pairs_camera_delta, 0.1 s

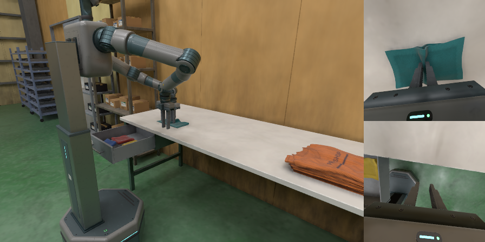R -105 36 1418, 1 96 29, 70 20 -68, 34. L -74 5 1801, 0 95 30, -69 -22 69, 11. Base. Camera 1356, -1 -96 -30

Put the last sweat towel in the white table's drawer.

R: position x=+0 y=+0 z=+0 | L: position x=-2 y=-16 z=-5 rotation rx=-0.2 ry=+0.0 rz=-0.1 grip=-5
